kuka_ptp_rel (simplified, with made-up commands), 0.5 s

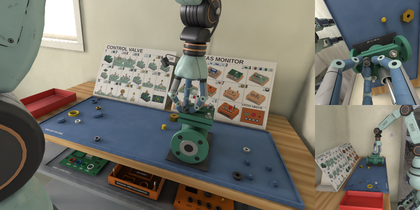R joints 24 9 112 5 52 20, 375 -164 1026, 0 1 -100, 69 -72 -1, 24, tips 0 -21 147, 17 10 146, -18 10 146. Torso joints 270. Base. Camera -106 -242 1238, 86 30 -41, 36 -93 6

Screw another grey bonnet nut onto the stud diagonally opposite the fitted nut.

PTP_REL {A1 -0.07, A2 -0.06, A3 0.06, A4 -0.17, A5 -0.03, A6 -24.16}
GRIP(6.0)
SET_thumb({thumb_x 0.0, thumb_y 5.2, thumb_z -2.7})
SET_index({index_x -5.8, index_y -3.4, index_z -3.3})
SET_middle({middle_x 7.7, middle_y -4.1, middle_z -3.0})
